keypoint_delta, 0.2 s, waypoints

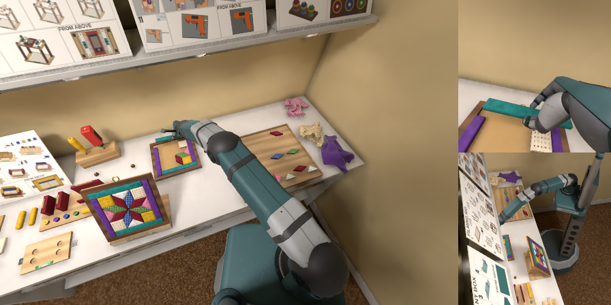R -309 782 640, -47 88 -4, -8 0 100, 11, tips 15 27 124, 15 62 126, 6 44 65. Base. Head 9 56. Camera 864, 0 83 56, 100 0 0

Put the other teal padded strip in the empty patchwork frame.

R475515497499500517501500495t500508498i501493498m500500500 B500500500 E500500
